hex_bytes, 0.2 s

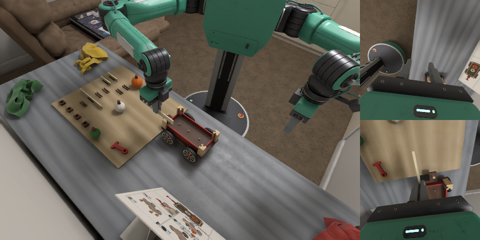R -49 590 526, 0 100 0, 65 0 76, 4. L 377 494 401, -2 100 0, -66 -1 -75, 46. Camera 724, 5 78 63, 100 -6 0

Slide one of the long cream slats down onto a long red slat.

59E810804800800800FFF80080080080080080095E
